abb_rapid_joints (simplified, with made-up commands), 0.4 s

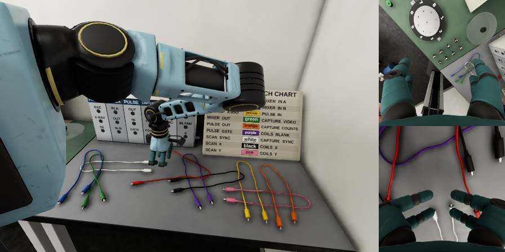R joints -50 74 15 121 -122 66 70, 295 -407 36, 2 -4 -100, -76 65 -4, 26, tips 19 -21 109, 19 21 109, -19 21 109, -19 -21 109. L joints 125 16 -124 69 -50 83 -32, 547 106 361, 0 0 -100, 29 -96 0, 112, tips 19 66 131, 19 -66 131, -19 -66 131, -19 66 131. Torso joints 770. Base. Camera -256 -198 520, 76 -44 -48, -49 -87 3
T_ROB_R: MoveAbsJ [-50.3,74.1,15.5,120.6,-122.3,65.8,69.7], v10, fine, tool0;
T_ROB_R: g_MoveTo 26.1;
T_ROB_R: Set_thumb [18.6,-20.9,109.1];
T_ROB_R: Set_index [18.6,21.4,108.9];
T_ROB_R: Set_middle [-18.6,21.1,108.8];
T_ROB_R: Set_ring [-18.6,-21.1,109.0];
T_ROB_L: MoveAbsJ [125.1,15.9,-124.5,69.4,-50.1,83.3,-32.4], v10, fine, tool0;
T_ROB_L: g_MoveTo 111.7;
T_ROB_L: Set_thumb [18.6,66.1,131.0];
T_ROB_L: Set_index [18.6,-66.1,131.0];
T_ROB_L: Set_middle [-18.6,-66.1,131.0];
T_ROB_L: Set_ring [-18.6,66.1,131.0];
Set_torso [770.1];
Set_base [0.0,0.0,0.0];

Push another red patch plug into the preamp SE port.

T_ROB_R: MoveAbsJ [-40.3,70.7,13.5,102.5,-116.1,63.1,80.8], v300, fine, tool0;
T_ROB_R: g_MoveTo 26.4;
T_ROB_R: Set_thumb [18.6,-20.7,109.1];
T_ROB_R: Set_index [18.6,21.5,108.8];
T_ROB_R: Set_middle [-18.6,20.9,108.6];
T_ROB_R: Set_ring [-18.6,-20.9,108.8];
Set_base [0.0,0.1,0.0];
